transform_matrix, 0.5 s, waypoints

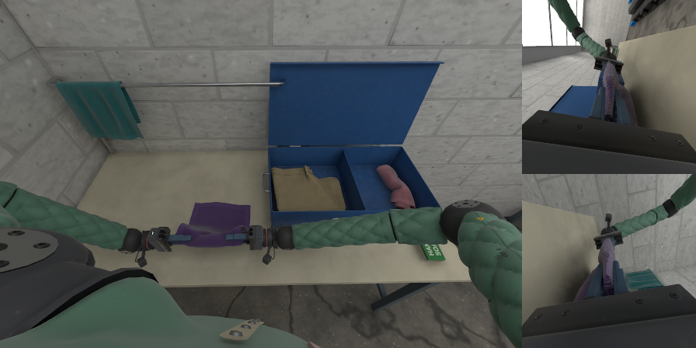R 417 258 105, -36 93 0, -2 -1 100, 13. L 365 395 104, 37 -93 0, 3 2 -100, 12. Base. Head 20 49. Camera 135 34 859, 61 22 -76, 34 -94 0
right matrix: -0.931 -0.024 -0.363 0.417 -0.363 -0.012 0.932 0.258 -0.027 1.000 0.003 0.105; gripper: 0.013
left matrix: -0.929 0.030 0.369 0.365 -0.369 0.017 -0.929 0.395 -0.034 -0.999 -0.005 0.104; gripper: 0.012
base: 0.000 0.000 0.000
head: 0.351 0.851

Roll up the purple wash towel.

right matrix: -0.846 -0.389 -0.364 0.416 -0.329 -0.156 0.931 0.259 -0.419 0.908 0.004 0.113; gripper: 0.009
left matrix: -0.846 0.391 0.363 0.362 -0.330 0.153 -0.932 0.397 -0.420 -0.908 -0.001 0.112; gripper: 0.009
